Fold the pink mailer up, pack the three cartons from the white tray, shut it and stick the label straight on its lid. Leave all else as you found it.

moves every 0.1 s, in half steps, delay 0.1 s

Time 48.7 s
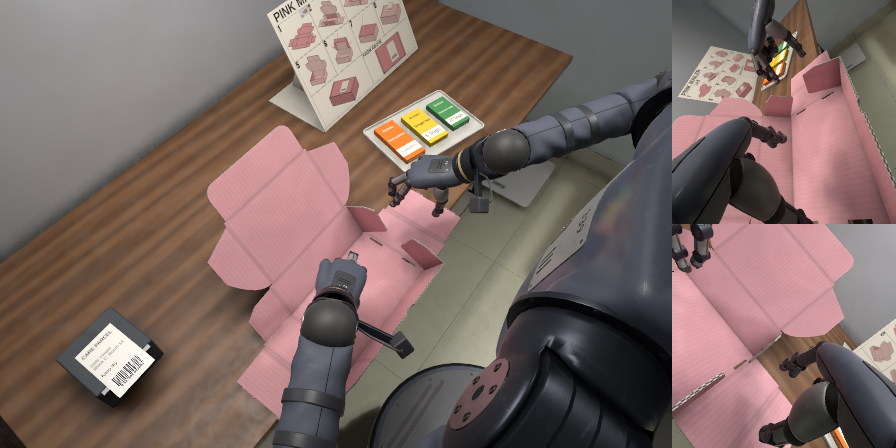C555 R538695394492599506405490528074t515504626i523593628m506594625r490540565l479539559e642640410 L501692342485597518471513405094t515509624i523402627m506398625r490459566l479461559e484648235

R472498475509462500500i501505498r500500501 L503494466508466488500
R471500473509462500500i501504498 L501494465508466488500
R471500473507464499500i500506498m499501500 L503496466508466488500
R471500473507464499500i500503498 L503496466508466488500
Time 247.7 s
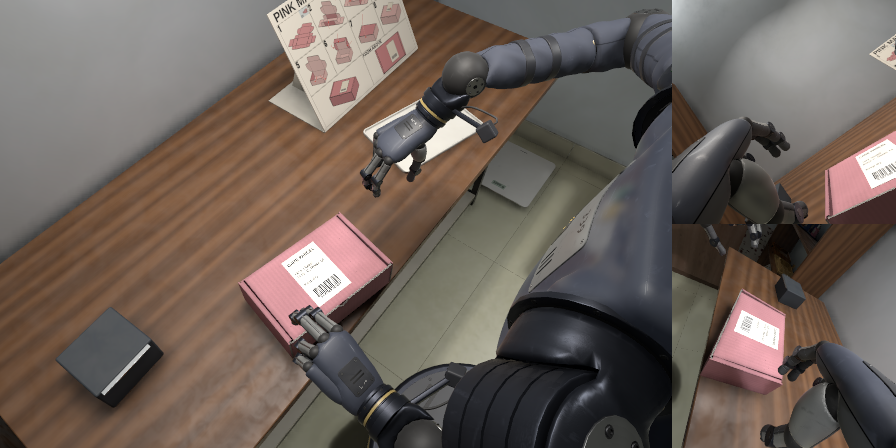C555 R525674393492600496410491458061t515509624i524585625m506585625r490540566l479539559e626625427 L491673318449567554546574452062t515492624i524415625m506415625r490460566l479461560e577645221

hold
hold
hold
hold
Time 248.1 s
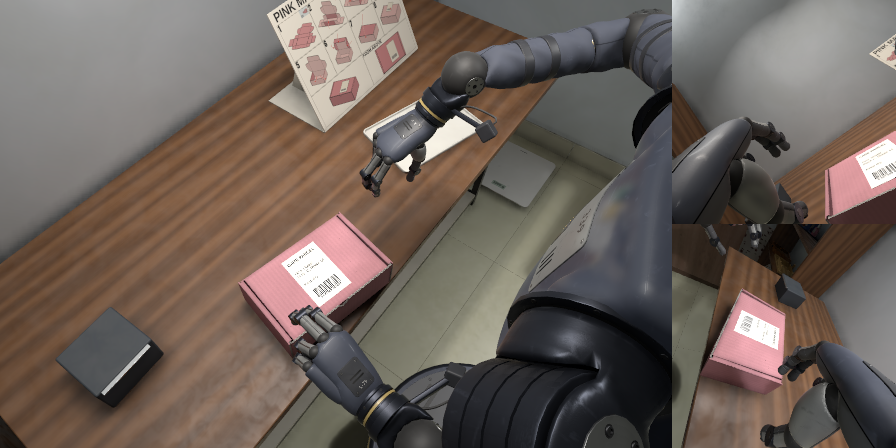C555 R525674393492600496410491458061t515509624i524585625m506585625r490540566l479539559e626625427 L491673318449567554546574452062t515492624i524415625m506415625r490460566l479461560e577645221

hold
hold
hold
hold
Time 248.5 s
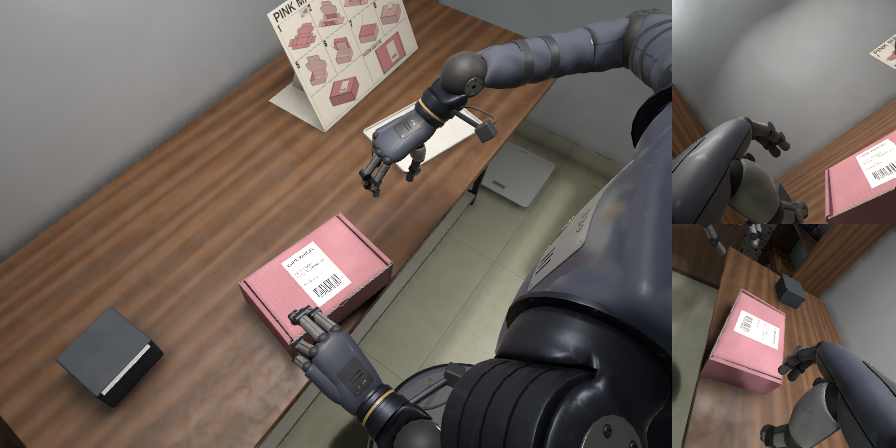C555 R525674393492600496410491458061t515509624i524585625m506585625r490540566l479539559e626625427 L490673318449567554546574452062t515492624i524415625m506415625r490460566l479461560e577645221

hold
hold
hold
hold
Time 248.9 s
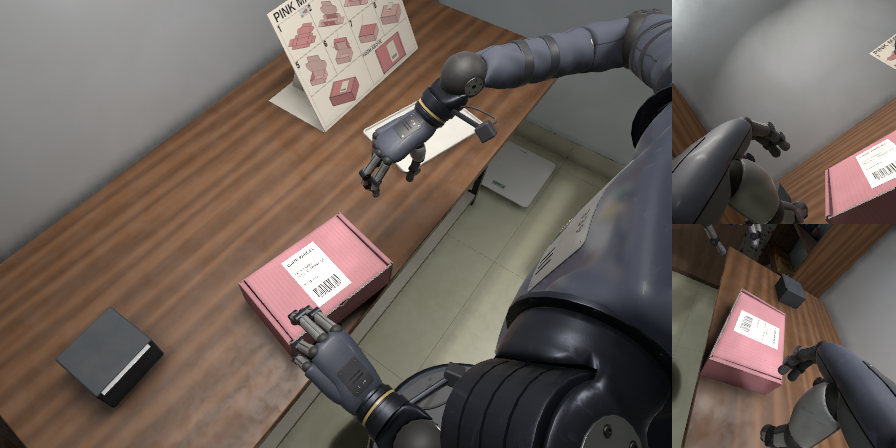C555 R524674393492600496410491458061t515509624i524585625m506585625r490540566l479539559e626625427 L490673318449567554546574452062t515492624i524415625m506415625r490460566l479461560e577645221

done
